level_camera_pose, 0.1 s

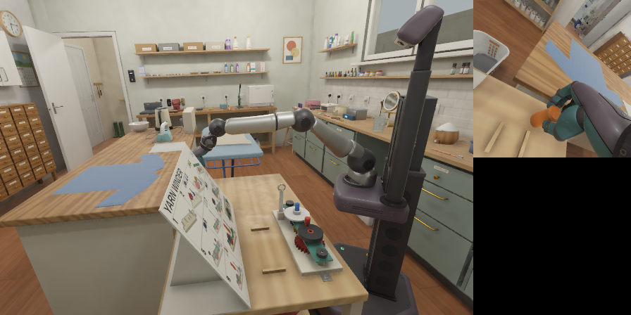R -197 396 899, 1 100 0, -100 1 1, 23, tips 15 28 124, 21 66 126, 4 66 125, -13 60 121, -28 62 109. Base. Camera 469, -1 33 94, 100 4 0
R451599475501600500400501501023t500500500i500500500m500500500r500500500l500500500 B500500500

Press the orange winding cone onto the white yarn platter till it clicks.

R451593475501600500400501501008t501514497i499491498m501494498
